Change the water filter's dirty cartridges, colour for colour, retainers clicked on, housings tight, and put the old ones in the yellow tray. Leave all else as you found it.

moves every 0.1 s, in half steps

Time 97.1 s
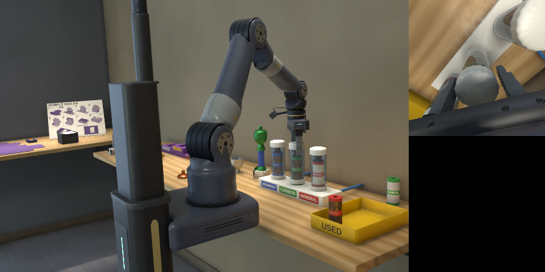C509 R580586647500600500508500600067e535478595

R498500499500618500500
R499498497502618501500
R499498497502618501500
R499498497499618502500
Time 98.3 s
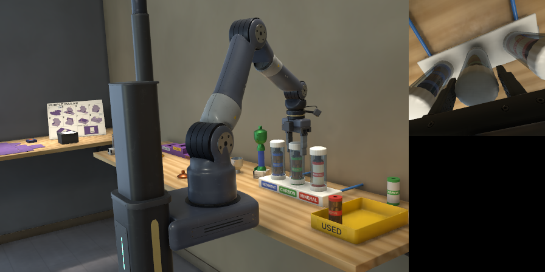C509 R580586647500600500548500412067e535478595

R501498498500620500500
R499500497500618500500
R498500499500620500500
R499498497500620500500
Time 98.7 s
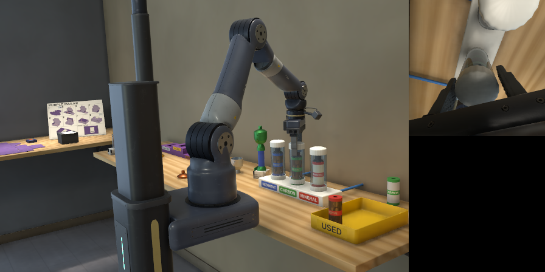C509 R580586647500600500451500413067e535479595

R499498497500618500500
R499498497502620501500
R500498500502618501500
R501498498500618500500
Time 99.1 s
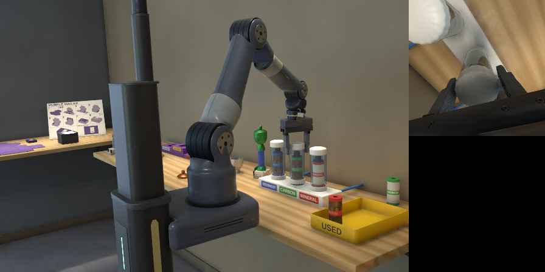C509 R580586647500600500401500484067e535478595

R499500497500620500500
R499500497500610500460
R498498499500568500460
R498498499500524500460
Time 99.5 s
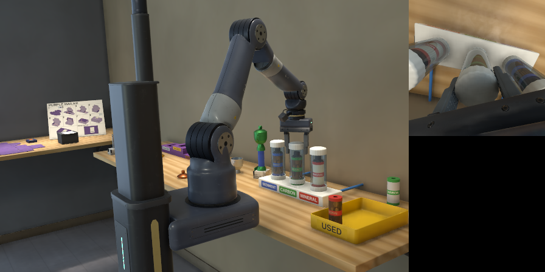C509 R580586647500600500411500546057e535478595

R498498499500504500490
R498498499500492500490
R499498497500450500490
R499498497500404500500
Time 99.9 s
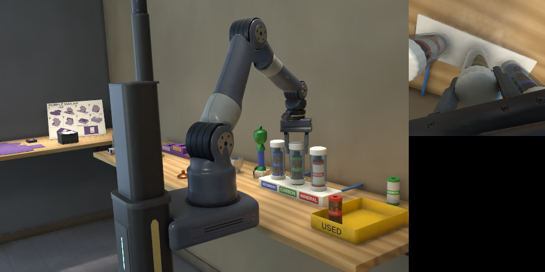C509 R580586647500600500402500522057e535478595

R499496497500384500500
R498496499500382500500
R498496499500380500500
R498496499501380498500
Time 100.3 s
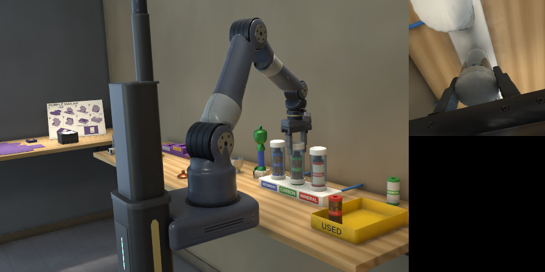C509 R580586647500600500421500438057e535478595

R498496499501382498500
R498496499501382498500
R498496499501382498500
R498496499501380498500
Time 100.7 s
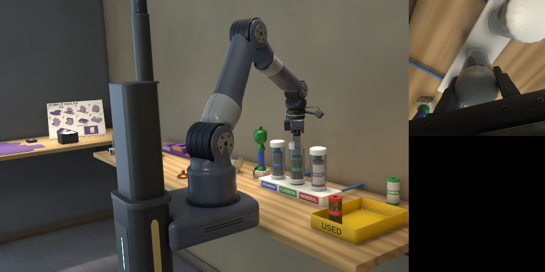C509 R580586647500600500499500400057e535479595

R498496499501382498500
R498496499503380499500
R498494499503380499500
R498494499503380499500
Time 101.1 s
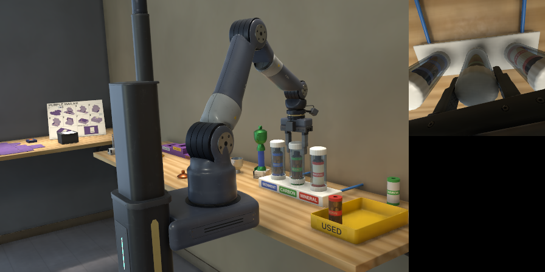C509 R580585647500600499569500428057e535479595

R498494499503380499500
R498494499503380499500
R498494499503382499500
R498494499503382499500
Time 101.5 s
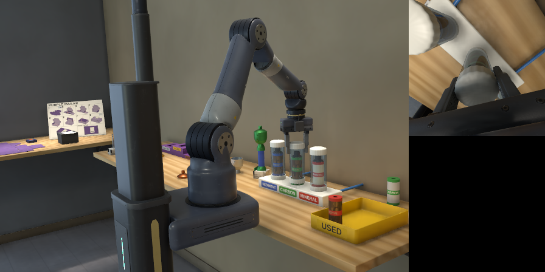C509 R580585647500600499598500520057e535478595

R498494499502382501500
R499494497502382501500
R499494497502382501500
R498494499502382501500
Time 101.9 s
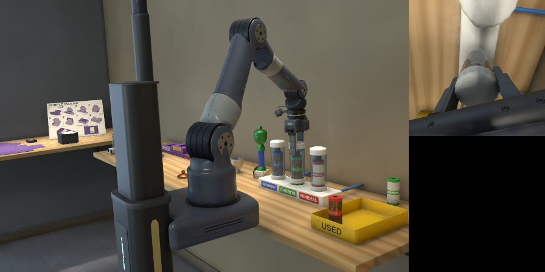C509 R580585647500600500546500589057e535478595

R498494499503382499500
R498492499503380499500
R498492499502382501500
R498492499503390499500
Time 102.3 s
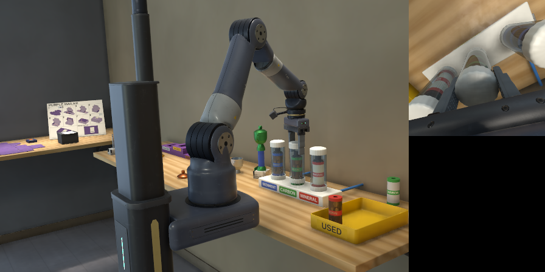C509 R580585647500600500461500592057e535478595

R498492499503430499500
hold
hold
hold
R498496499502500501510
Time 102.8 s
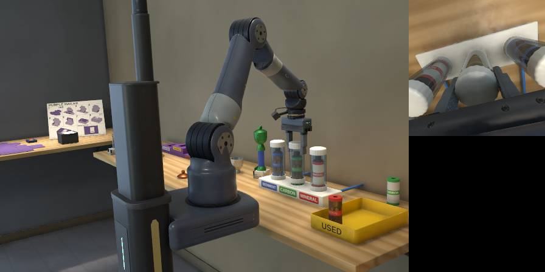C509 R580585647500600500442500582057e535478595

R498498499502508501500
R499500497502550501500
R500502496500594500500
R500500496500614500500
